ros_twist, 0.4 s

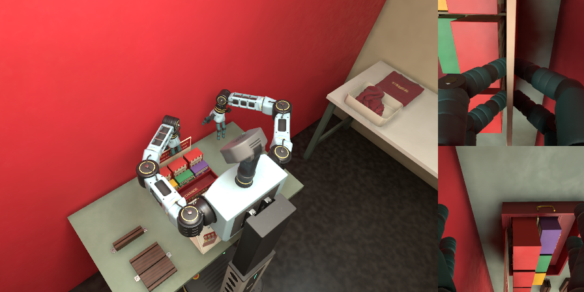R 522 -270 206, 0 22 -98, -100 0 0, 112, tips 19 -66 131, 19 66 131, -19 66 131, -19 -67 131. L 535 -4 196, -1 -1 -100, 100 1 -1, 0, tips 19 6 130, 19 -7 130, -19 -7 130, -19 6 131. Base. Camera -325 562 1548, 43 -45 -78, -64 -76 9

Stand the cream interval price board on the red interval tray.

right_twist: {linear: {x: 0.000, y: 0.000, z: 0.000}, angular: {x: 0.00, y: 0.00, z: 0.00}}
right_gripper: {position: 0.112}
right_thumb: {thumb_x: 0.000, thumb_y: 0.000, thumb_z: 0.000}
right_index: {index_x: 0.000, index_y: 0.000, index_z: 0.000}
right_middle: {middle_x: 0.000, middle_y: 0.000, middle_z: 0.000}
right_ring: {ring_x: 0.000, ring_y: 0.000, ring_z: 0.000}
left_twist: {linear: {x: 0.000, y: 0.001, z: -0.023}, angular: {x: 0.00, y: 0.00, z: 0.00}}
left_gripper: {position: 0.000}
left_thumb: {thumb_x: 0.000, thumb_y: 0.000, thumb_z: 0.000}
left_index: {index_x: 0.000, index_y: 0.000, index_z: 0.000}
left_middle: {middle_x: 0.000, middle_y: 0.000, middle_z: 0.000}
left_ring: {ring_x: 0.000, ring_y: 0.000, ring_z: 0.000}
cmd_vel: {linear: {x: 0.000, y: 0.000}, angular: {z: 0.000}}
